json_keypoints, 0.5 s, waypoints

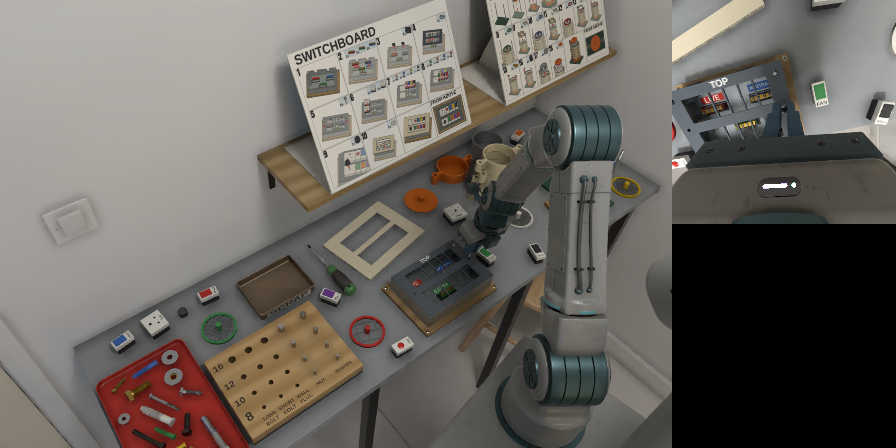R 407 -291 98, 20 -8 -98, -34 -94 0, 8. Base. Camera 13 599 1182, 47 -48 -74, -72 -70 0
{"arm": {"points": [382.5, -281.9, 215.6, 411.3, -278.0, 98.3, 401.9, -304.3, 98.5]}, "base": [0.0, 0.0, 0.000]}

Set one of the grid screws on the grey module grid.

{"arm": {"points": [379.0, -283.7, 212.9, 406.5, -281.2, 95.7, 399.5, -300.5, 95.4]}}
